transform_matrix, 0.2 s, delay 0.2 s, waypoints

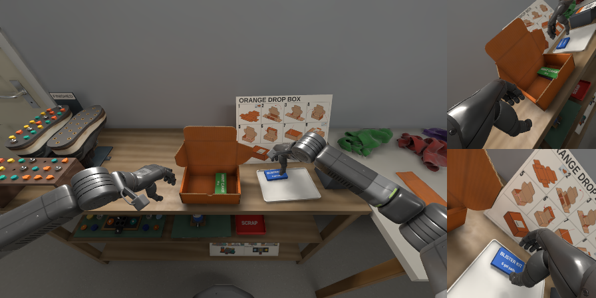R 557 -222 870, 1 -3 -100, 99 16 0, 61, tips 15 8 124, 21 84 126, 4 85 125, -13 85 122, -27 87 109. L 408 191 919, 12 -14 -98, -89 43 -17, 45, tips 15 -17 124, 21 -77 126, 4 -77 126, -12 -78 122, -28 -80 109. Base. Head 0 42. Camera 89 1 1407, 72 0 -69, 0 -100 0
right matrix: -0.156 0.988 0.005 0.557 0.987 0.156 -0.033 -0.222 -0.034 0.000 -0.999 0.870; gripper: 0.061; thumb: 0.015 0.008 0.124; index: 0.021 0.084 0.126; middle: 0.004 0.085 0.125; ring: -0.013 0.085 0.122; little: -0.027 0.087 0.109
left matrix: -0.445 -0.887 0.121 0.408 -0.893 0.429 -0.138 0.191 0.070 -0.169 -0.983 0.919; gripper: 0.045; thumb: 0.015 -0.017 0.124; index: 0.021 -0.077 0.126; middle: 0.004 -0.077 0.126; ring: -0.012 -0.078 0.122; little: -0.028 -0.080 0.109
base: 0.000 0.000 0.000
head: 0.002 0.731

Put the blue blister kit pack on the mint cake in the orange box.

right matrix: -0.163 0.987 0.009 0.554 0.986 0.163 -0.036 -0.216 -0.037 0.003 -0.999 0.841; middle: 0.004 0.084 0.125
left matrix: -0.447 -0.886 0.121 0.408 -0.892 0.431 -0.137 0.191 0.069 -0.169 -0.983 0.919; thumb: 0.015 -0.016 0.124
base: 0.000 0.001 0.000
head: 0.005 0.731
